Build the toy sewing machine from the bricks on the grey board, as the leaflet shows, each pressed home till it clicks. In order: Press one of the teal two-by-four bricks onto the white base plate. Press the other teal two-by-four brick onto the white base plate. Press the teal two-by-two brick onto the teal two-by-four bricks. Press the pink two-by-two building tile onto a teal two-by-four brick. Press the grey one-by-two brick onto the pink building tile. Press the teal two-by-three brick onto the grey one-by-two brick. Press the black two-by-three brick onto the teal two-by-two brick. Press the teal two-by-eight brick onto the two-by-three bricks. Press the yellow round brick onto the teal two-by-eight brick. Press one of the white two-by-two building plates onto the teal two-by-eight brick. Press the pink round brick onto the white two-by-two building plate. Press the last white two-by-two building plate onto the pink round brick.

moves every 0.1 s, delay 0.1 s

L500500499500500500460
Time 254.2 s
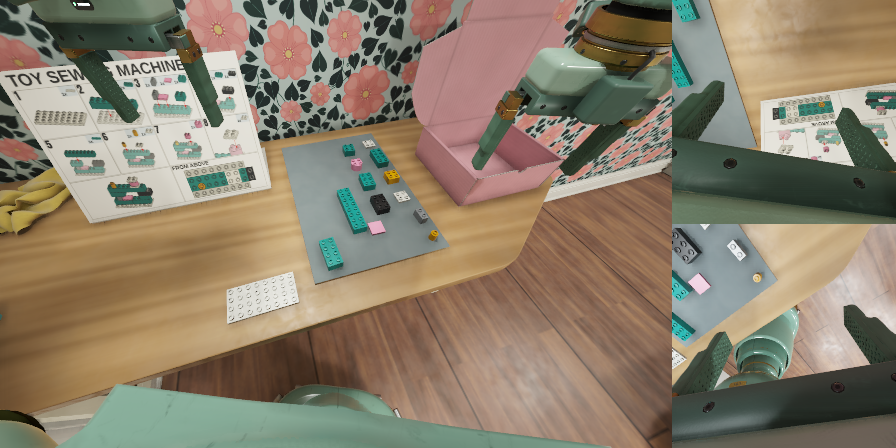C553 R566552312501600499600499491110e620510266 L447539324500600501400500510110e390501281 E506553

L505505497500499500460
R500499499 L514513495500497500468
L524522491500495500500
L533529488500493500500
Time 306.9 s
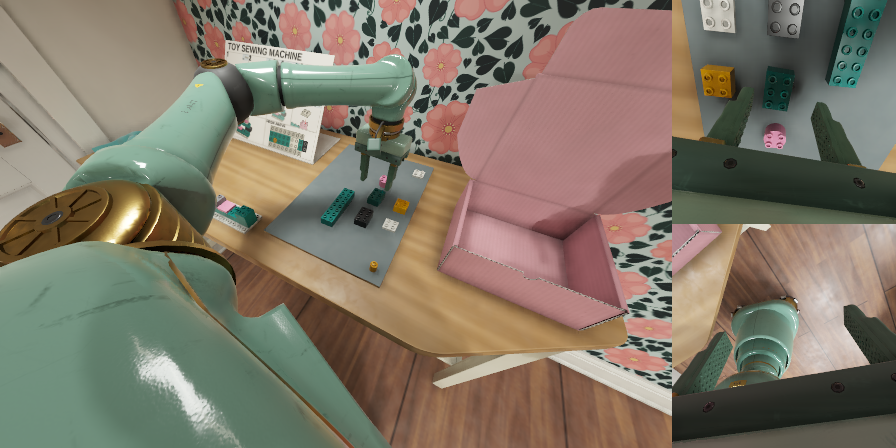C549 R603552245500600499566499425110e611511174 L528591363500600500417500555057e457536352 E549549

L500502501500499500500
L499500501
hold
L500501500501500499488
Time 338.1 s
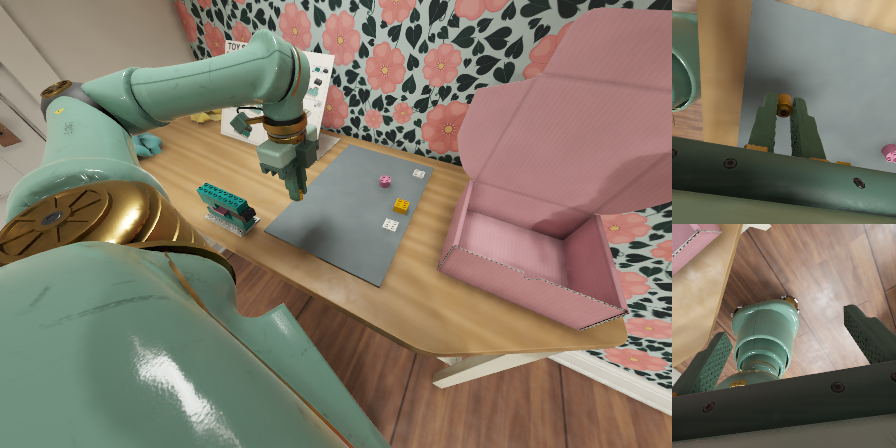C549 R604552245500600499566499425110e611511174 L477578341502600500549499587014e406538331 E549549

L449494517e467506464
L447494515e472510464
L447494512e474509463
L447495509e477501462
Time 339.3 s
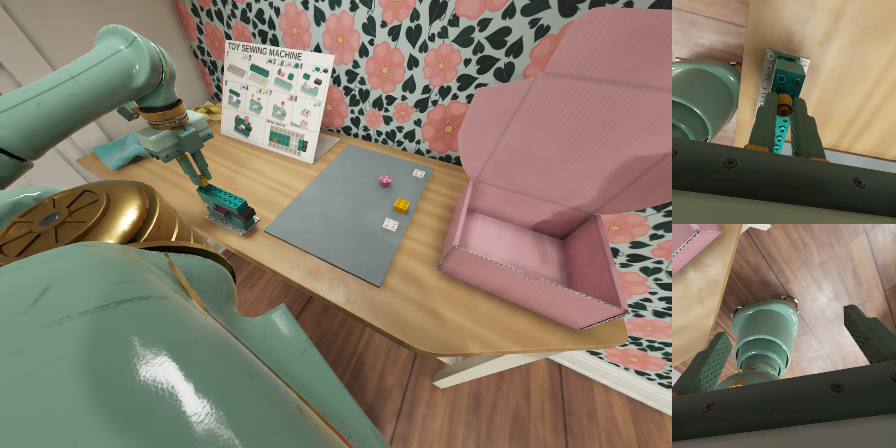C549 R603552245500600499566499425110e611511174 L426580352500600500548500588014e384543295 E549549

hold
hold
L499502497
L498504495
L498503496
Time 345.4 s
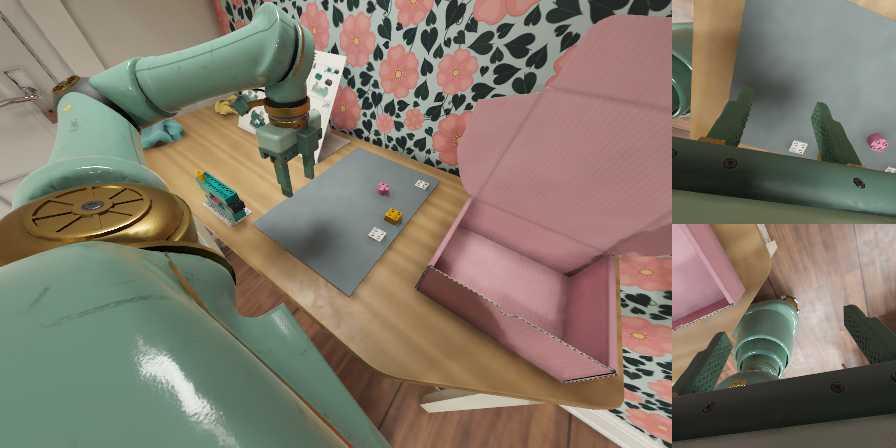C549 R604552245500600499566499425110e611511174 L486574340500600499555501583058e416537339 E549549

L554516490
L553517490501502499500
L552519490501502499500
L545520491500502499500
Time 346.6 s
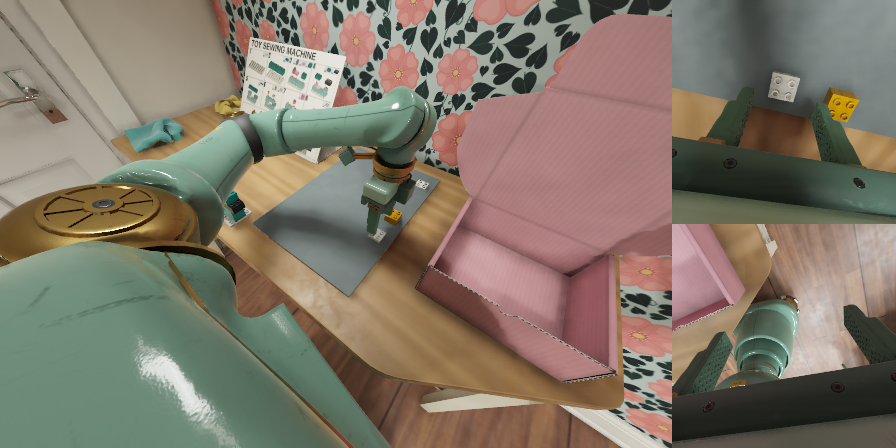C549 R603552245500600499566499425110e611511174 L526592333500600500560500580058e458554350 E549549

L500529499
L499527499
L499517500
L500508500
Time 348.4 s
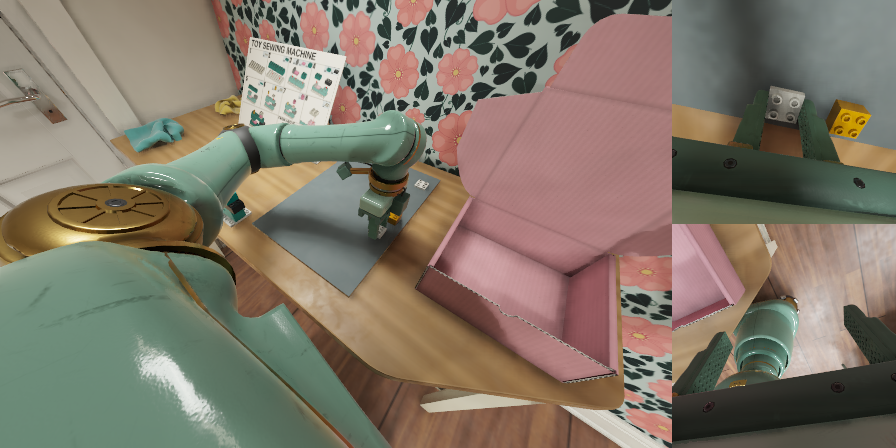C549 R603552245500600499566499425110e611511174 L525597333502600500560499580031e454555350 E549549

L464466513
L456475517
L451483518
L450488518
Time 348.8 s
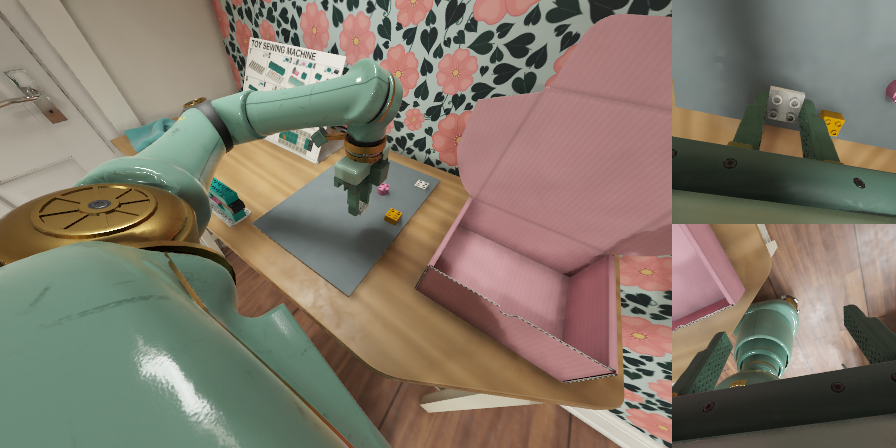C549 R603552245500600499566499425110e611511174 L509584339501600501561499579031e436546348 E549549

L448490517
L448491516
L447491513500501501500
L447491511
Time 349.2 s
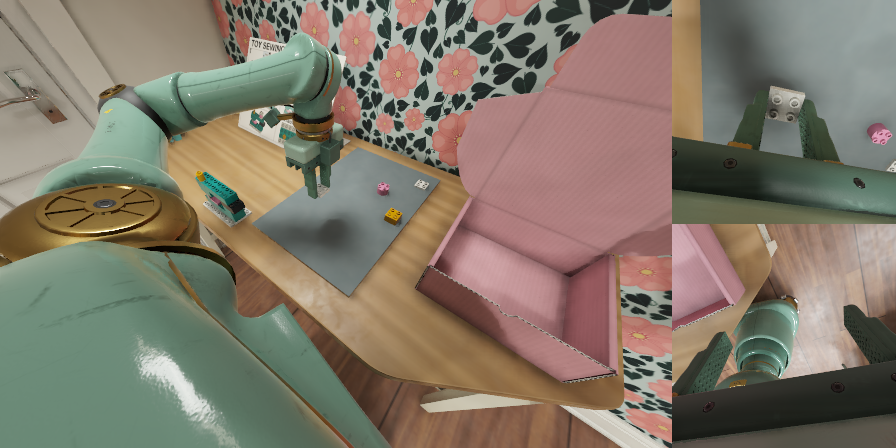C549 R603552245500600499566499425110e611511174 L487580346501600500561499579031e413537337 E549549

L446490510
L446491508
L446491505
L447492504500501500500
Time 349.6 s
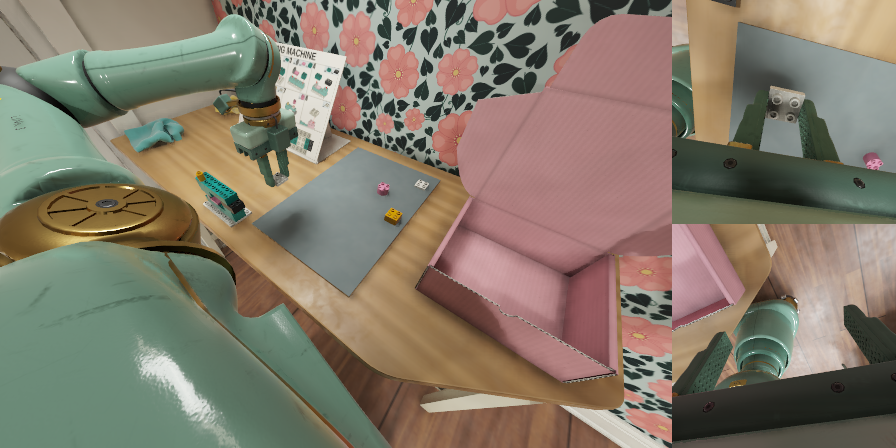C549 R604552245500600499566499425110e611511174 L464576350501600500562499579031e396528318 E549549

L446494503
L447498502e480501460
L455506502
L466515502
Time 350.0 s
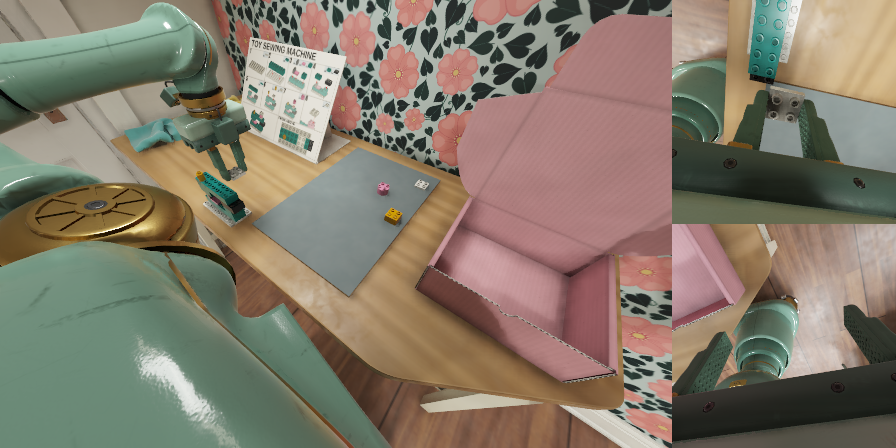C549 R603552245500600499566499425110e611511174 L444574351501600500562499578031e388527304 E549549

L481519501
L494517500
L500510500
hold
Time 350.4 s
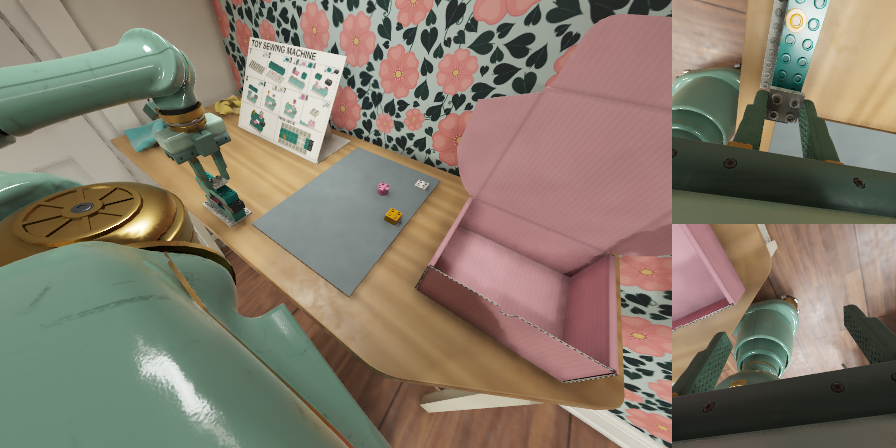C549 R603552245500600499566499425110e611511174 L435581351501600500562499578031e385530298 E549549

hold
hold
L501503499
L502506499
L501506500
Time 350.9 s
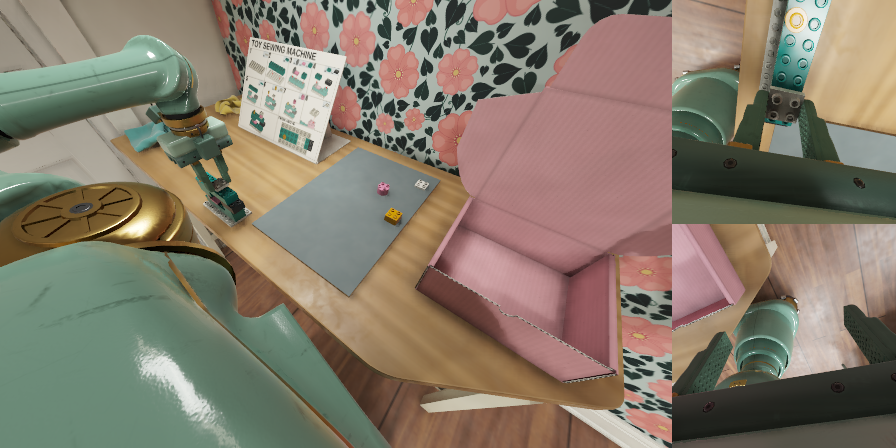C549 R603552245500600499566499425110e611511174 L435583351501600500562499578031e385531298 E549549

L500505500
L500506499e500506501
L500509500
L500509500
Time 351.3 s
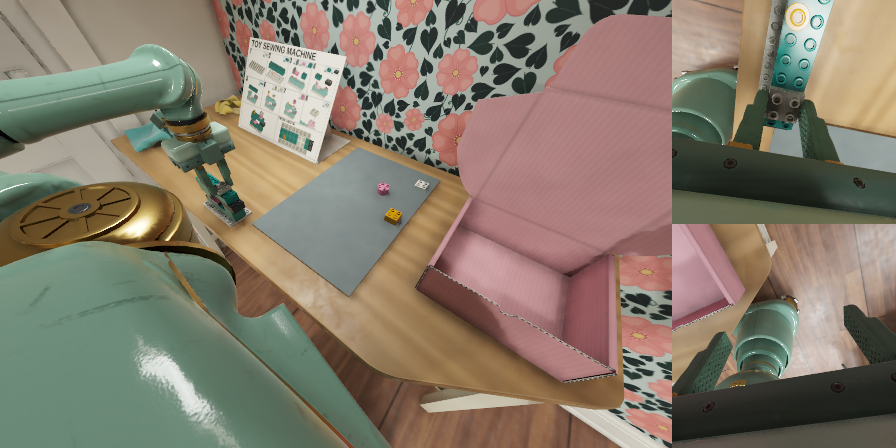C549 R604552245500600499566499425110e611511175 L435585352500600501562499578031e385533299 E549549

hold
hold
hold
L500504499
L500502500499500500510
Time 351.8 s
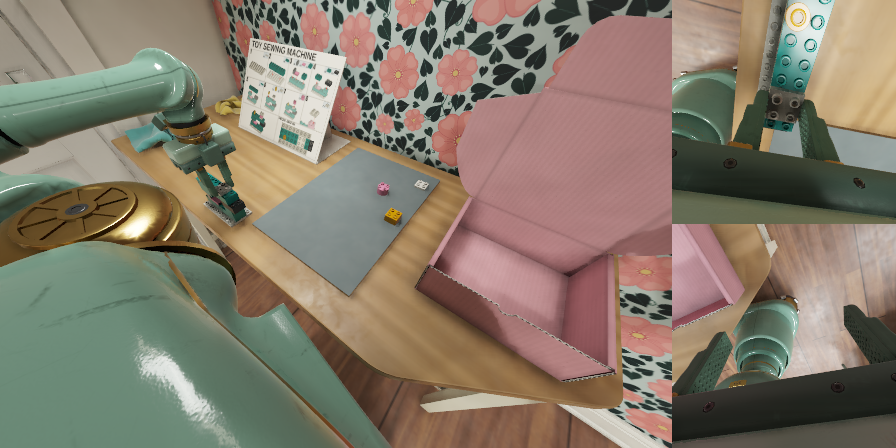C549 R604552245500600499566499425110e611511175 L435585352501600501562499578031e385533299 E549549

L500501500
L500500500500500500510
L500498499500500500500
L500496499500500500513
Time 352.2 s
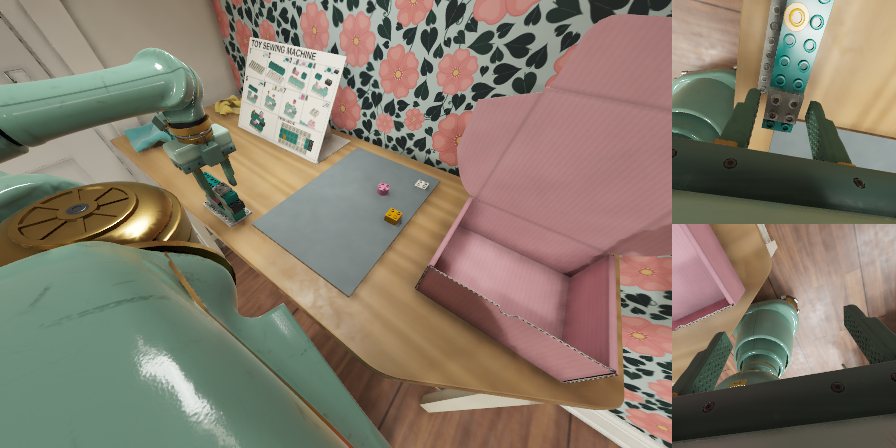C549 R604552245500600499566499425110e611511174 L435586351501600500563499578045e385532299 E549549

L500487500
L503477501
L518472503e507489516
L534475507e515490532
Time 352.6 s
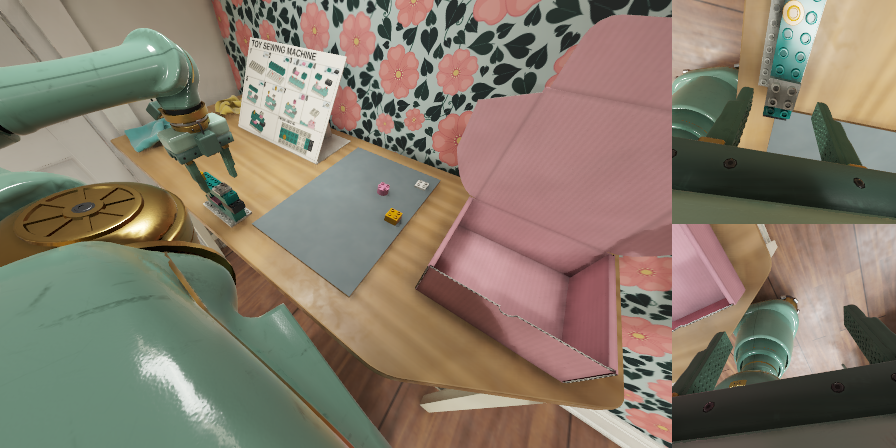C549 R604552245500600499566499425110e612511174 L439577352501600500562499578058e387529301 E549549

L546486510e522494543
L552498510e526502547
L554504510500501500500e531509549
L553507510e536514548
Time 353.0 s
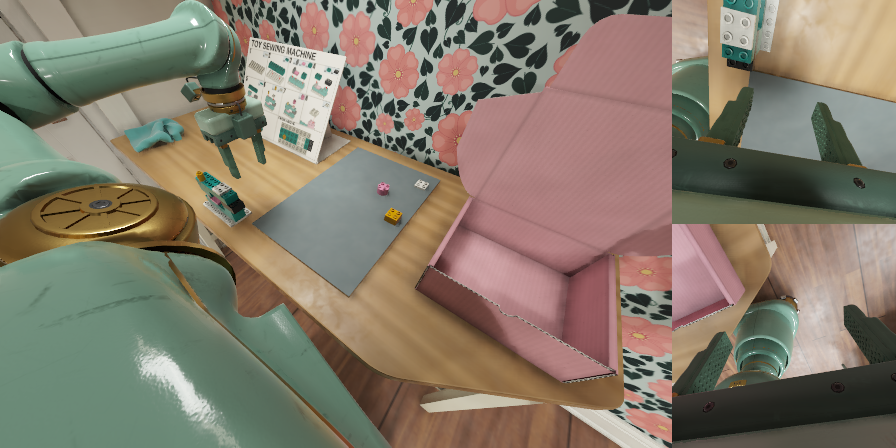C549 R603552245500600499566499425110e611511174 L459574356500600500563500578058e397529320 E549549

L554508511e539522546
L554509511
L554508511
L554509510
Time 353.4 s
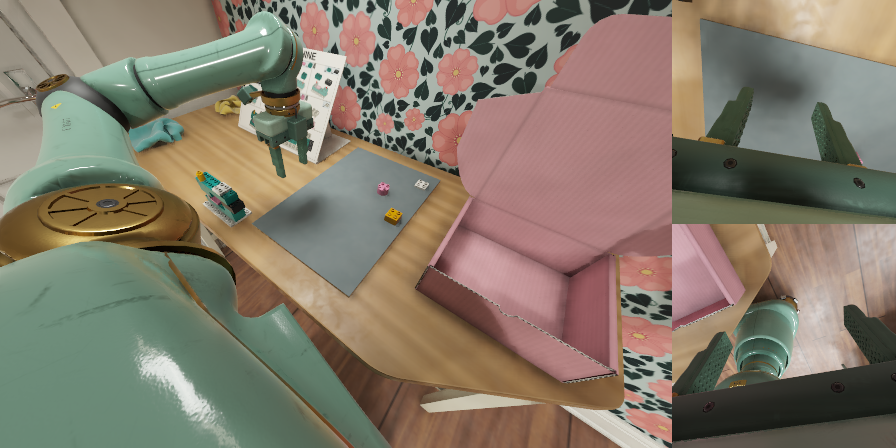C549 R603552245500600499566499425110e611511174 L482578361500600500563500578058e415538338 E549549

L554508510
L554508511
L553509511
L553509511
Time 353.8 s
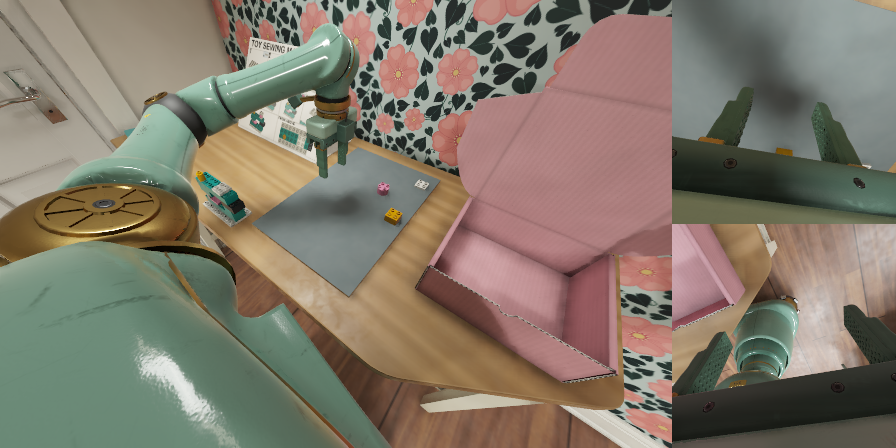C549 R603552245500600499566499425110e611511174 L505582366500600499563501578058e438547349 E549549

L553510511
L552511510
L546514509
L537515508
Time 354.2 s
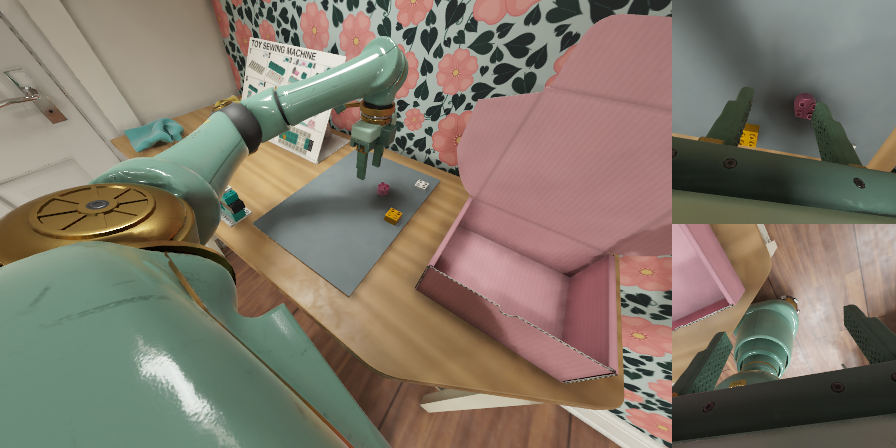C549 R603552245500600499566499425110e611511174 L525586369499600499563501578058e455550351 E549549

L525515506
L514514503
L506509501
L501503501501501500500e502506498
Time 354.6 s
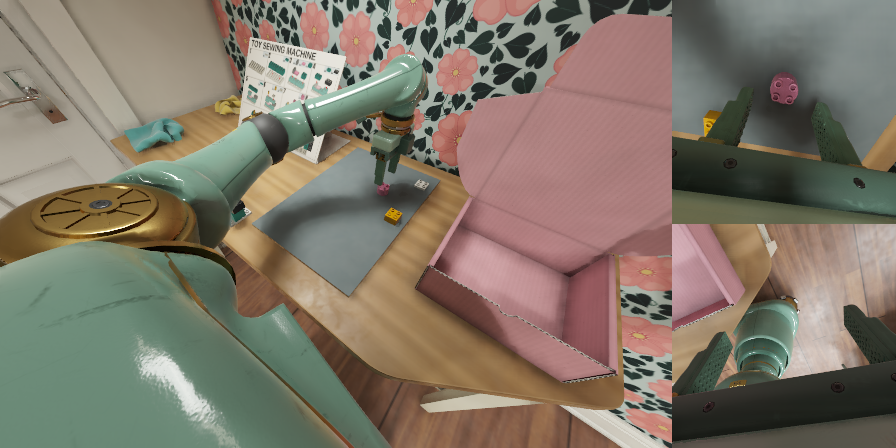C549 R603552245500600499566499425110e611511174 L535592371500600499563501578058e468555350 E549549

hold
hold
L499510499500500499488
L499519498
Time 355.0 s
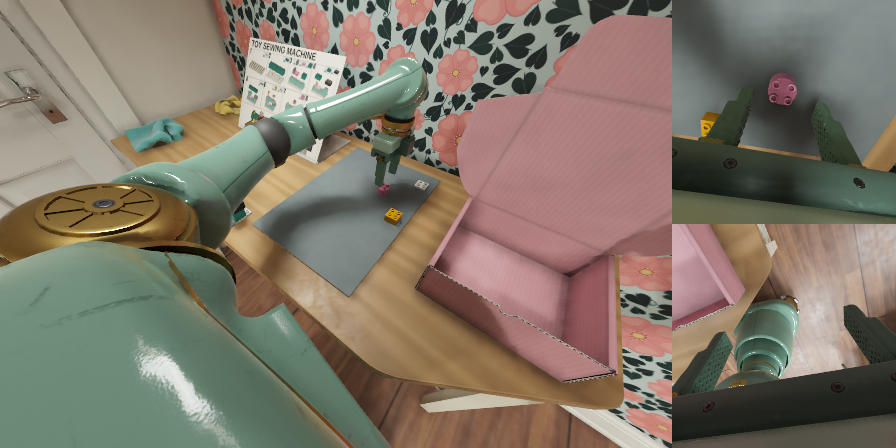C549 R604552245500600499566499425110e611511174 L534594372500600500564500577048e467557349 E549549

L499522499
L499519499
L499513499
L500506499
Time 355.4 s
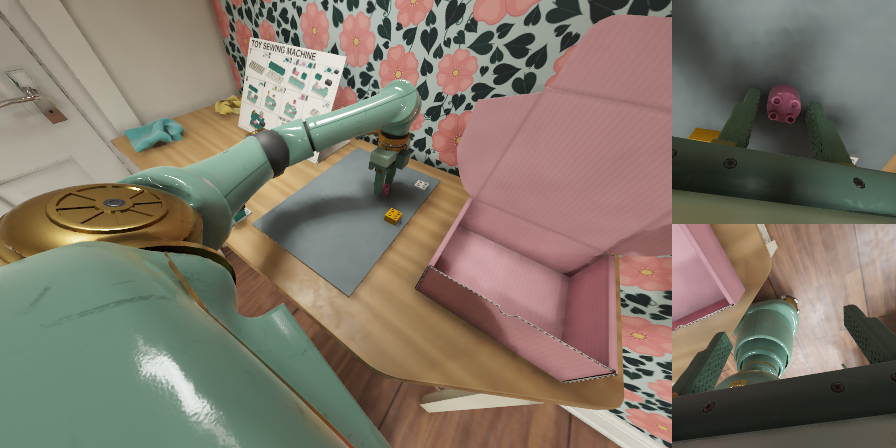C549 R604552245500600499566499425110e611511174 L534602371500600500564500577046e467562348 E549549

hold
hold
L500499500500500500474
hold
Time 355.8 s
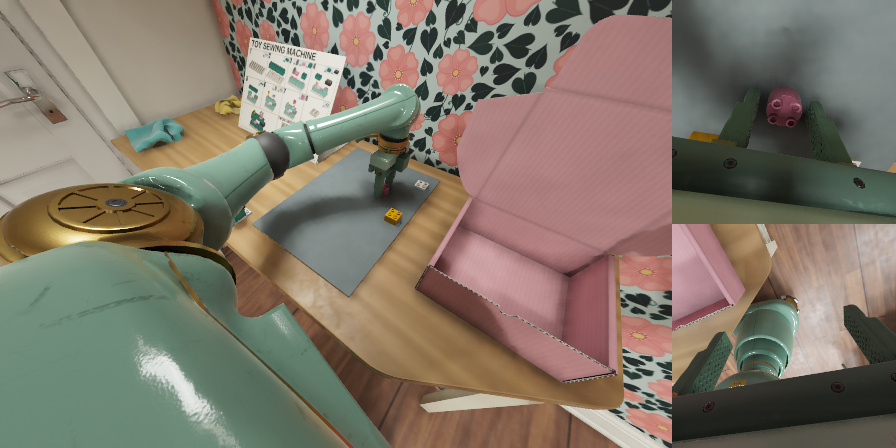C549 R604552245500600499566499425110e611511174 L534603371500600500564500577038e467562348 E549549

hold
hold
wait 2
L499486499
L496473499
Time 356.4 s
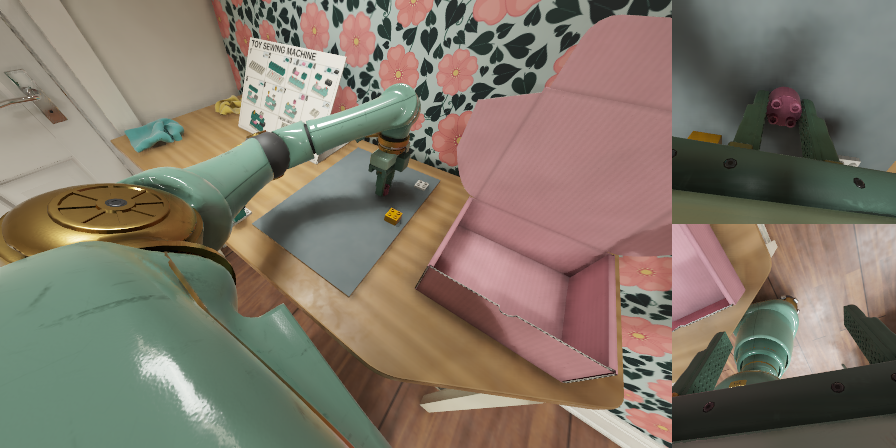C549 R604552245500600499566499425110e611511174 L534601371500600500564500577030e467561348 E549549

L484463497
L470461494
L458466491
L450476489
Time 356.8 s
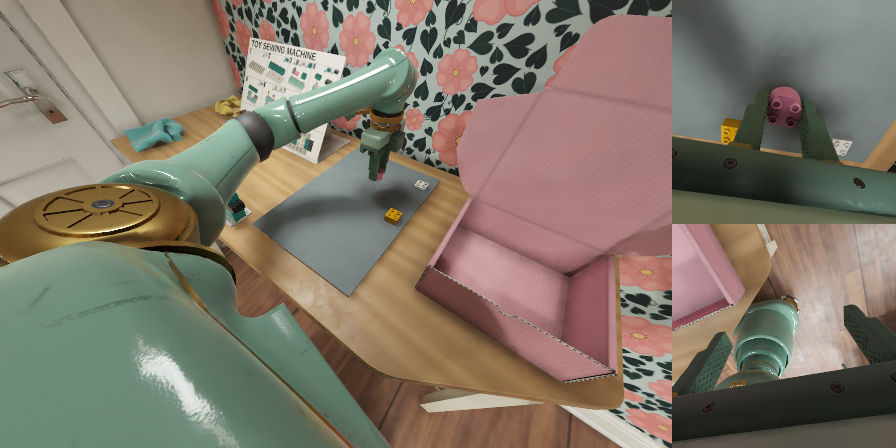C549 R604552245500600499566499425110e611511174 L523586369501600501564499577030e455551351 E549549

L446484489
L444488489499499501500
L443490488
L443491488499500501500
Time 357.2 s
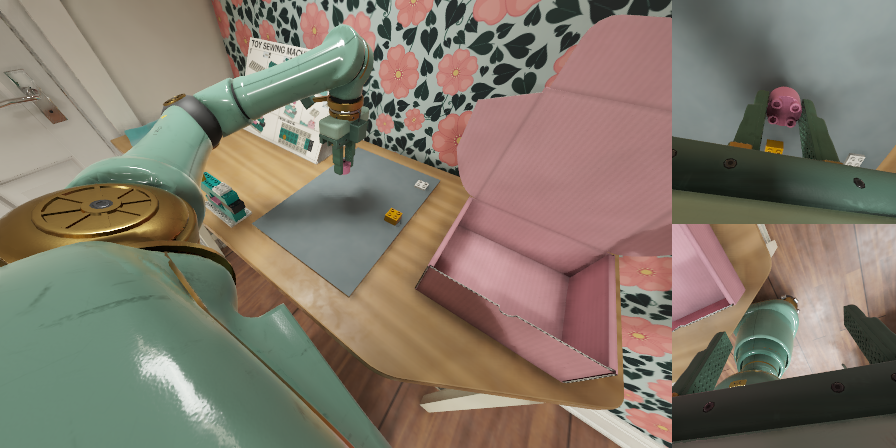C549 R604552245500600499566499425110e611511174 L500580364501600501563499578030e432545347 E549549

L443491488
L444491488
L444491488
L444491488
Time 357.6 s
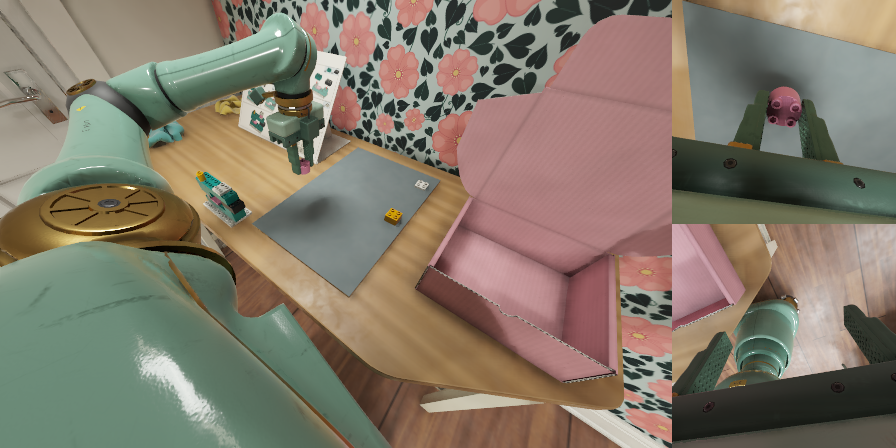C549 R604552245500600499566499425110e611511174 L477576359501600501563499577030e410535334 E549549

L444492489
L443492489
L443493489e468486451
L445496488e473494452
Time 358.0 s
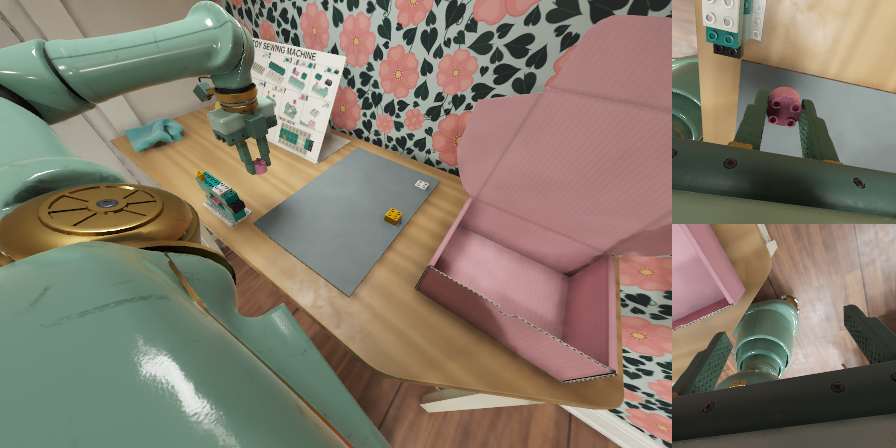C549 R604552245500600499566499425110e611511174 L453573355501600501563499577030e393526314 E549549

L452503490e480499459
L460510492e485503466
L475515495e491507480
L488516497e496508491
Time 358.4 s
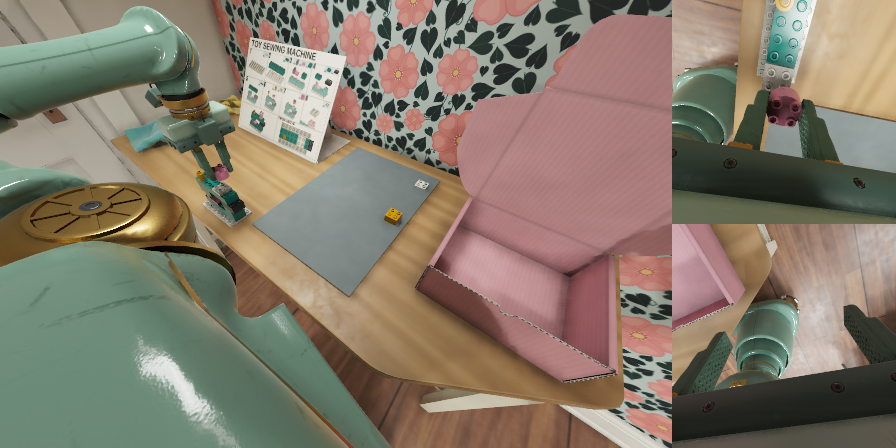C549 R604552245500600499566499425110e612511174 L436577351501600500563500577030e386528299 E549549

L496510499500500501500e499505498
hold
L500500500
hold
hold
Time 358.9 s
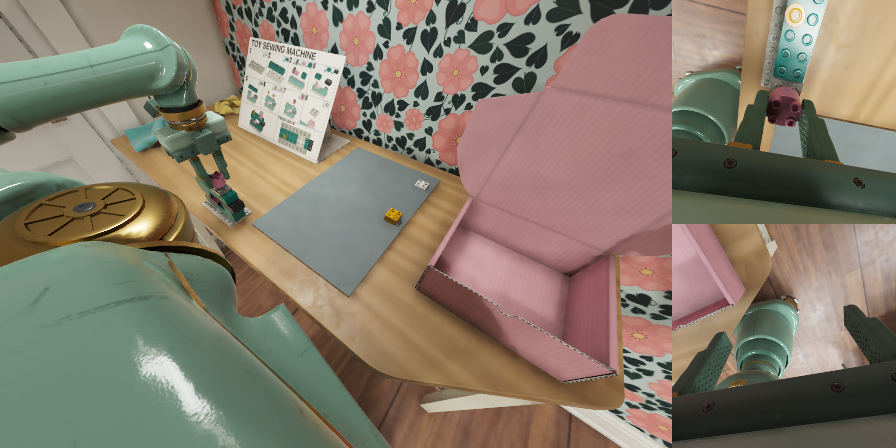C549 R603552245500600499566499425110e611511174 L435579351500600500563500577030e386529299 E549549

L501503500500499500500
L501506500
L500506500
L499505500
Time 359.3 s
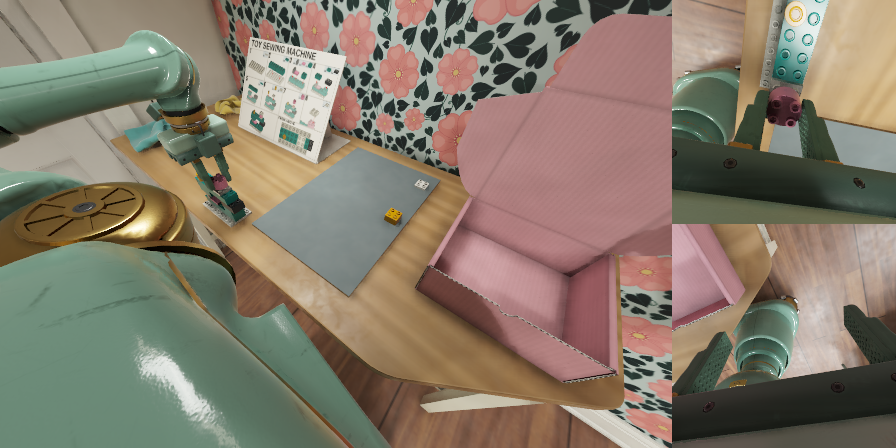C549 R603552245500600499566499425110e611511174 L436581351500600500563500578030e386529299 E549549

L500506500
L500510500
L500510500
hold
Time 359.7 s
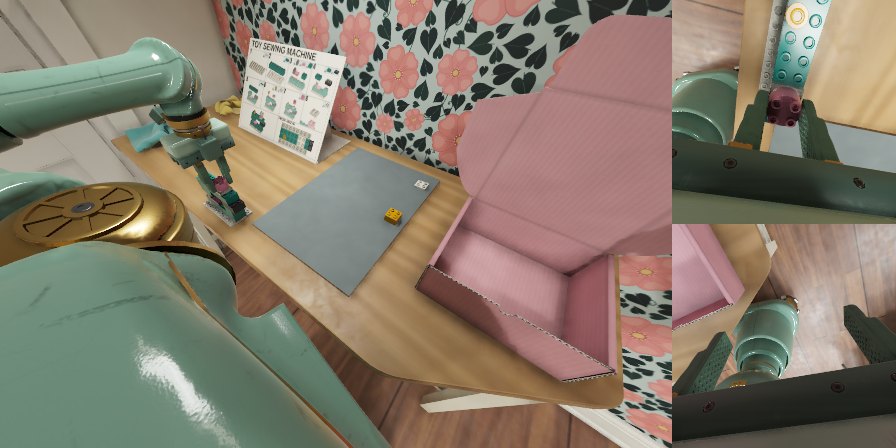C549 R603552245500600499566499425110e611511175 L435583352500600501563500578030e386530299 E549549

hold
L500505500
L500502500499500500510
L500501500
L500501500500500500515
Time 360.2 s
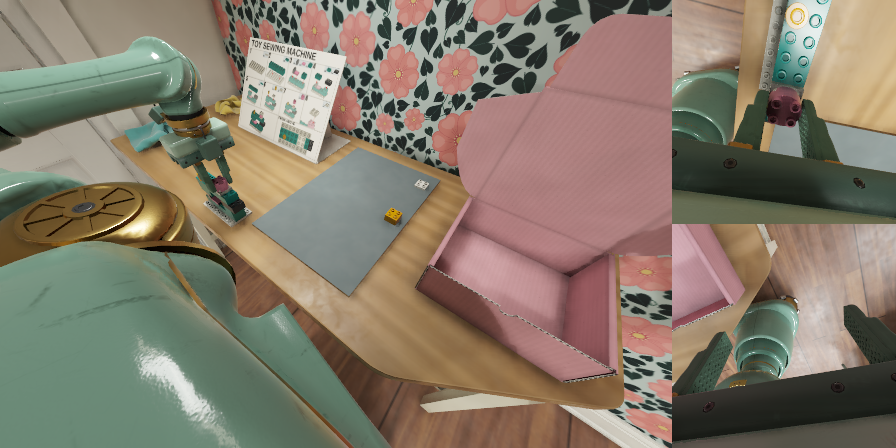C549 R603552245500600499566499425110e611511174 L436582351500600500563500578040e386530299 E549549

hold
L499496499500500500513
L500486500
L504476501e503492505
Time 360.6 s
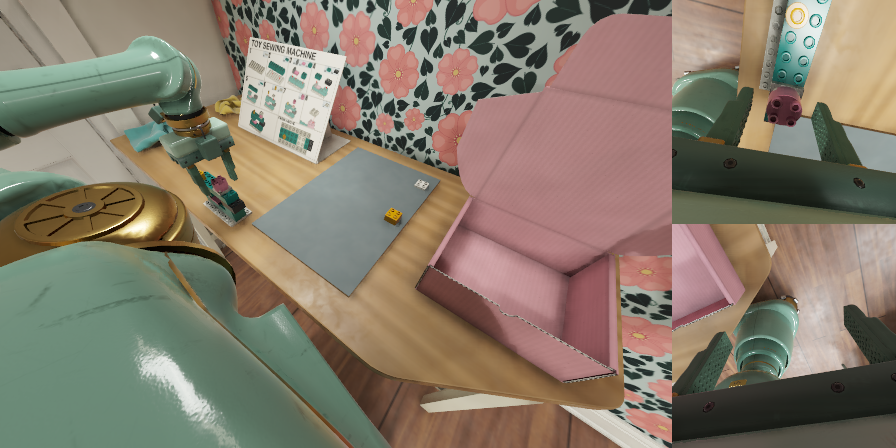C549 R603552245500600499566499425110e611511174 L435582351500600500563500578058e386529299 E549549

L521474507e510491522
L539478513500499500500e518491538
L550489516e525497548
L553498517e530506551
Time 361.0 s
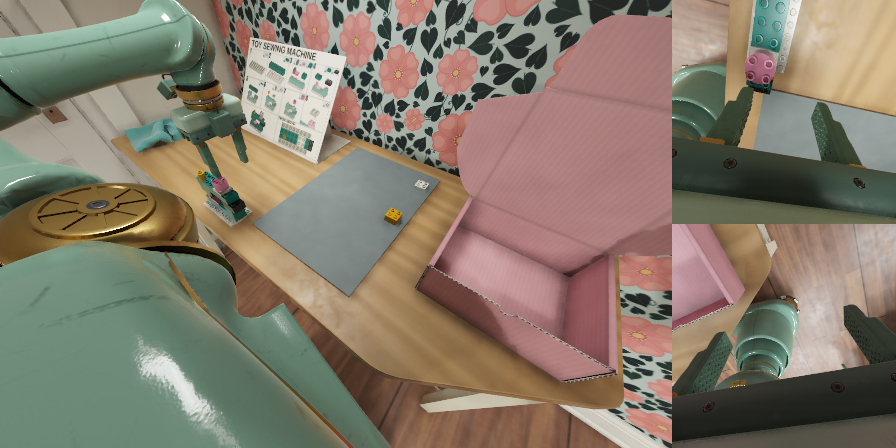C549 R603552245500600499566499425110e611511174 L449572356500600500562500578058e392526313 E549549

L554504517500500500500e534515551
L554507517
L555508518
L555508517
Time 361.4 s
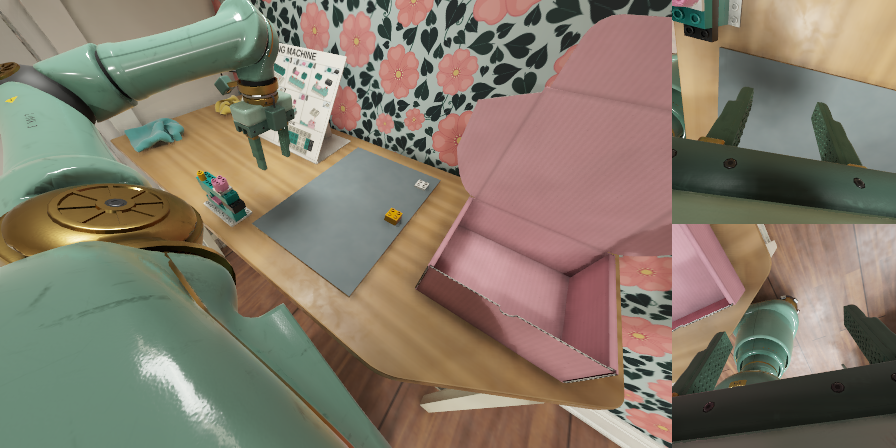C549 R603552245500600499566499425110e611511174 L472574364499600499562501578058e409534333 E549549

L555508515
L556508514501499499500
L557507513
L556507512
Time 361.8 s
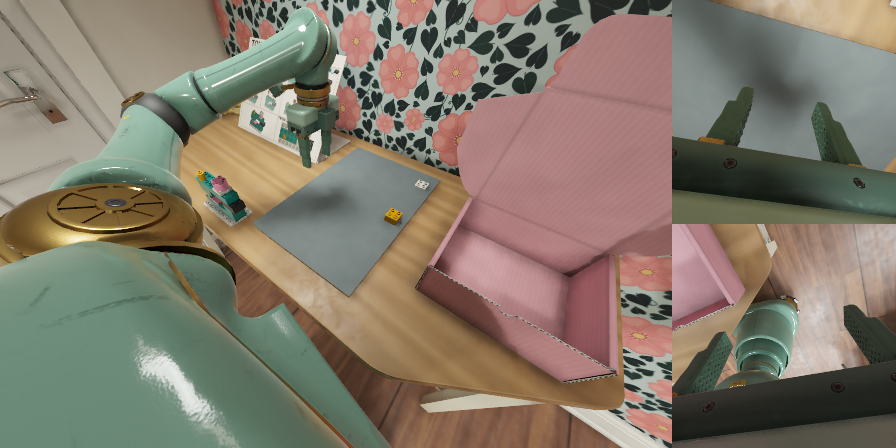C549 R603552245500600499566499425110e611511174 L496577370500600499561501579058e432546347 E549549

L556507510e554507514
L556508509e553502510
L557507507
L558507506
